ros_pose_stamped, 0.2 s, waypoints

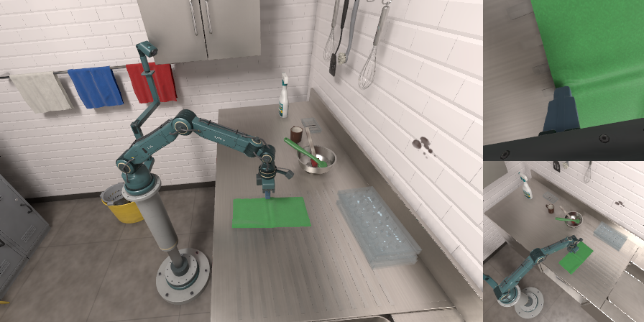R 579 -152 928, 0 0 -100, -8 -100 0, 0. Camera 478 -807 1647, 1 78 -62, 100 -6 -7
pose: {position: {x: 0.5793, y: -0.1515, z: 0.9281}, orientation: {x: 0.999, y: -0.040, z: 0.002, w: 0.001}}
gripper: {position: 0.0000}

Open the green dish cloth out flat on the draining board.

pose: {position: {x: 0.5775, y: -0.1469, z: 0.9141}, orientation: {x: 0.999, y: -0.040, z: 0.001, w: 0.001}}
gripper: {position: 0.0230}
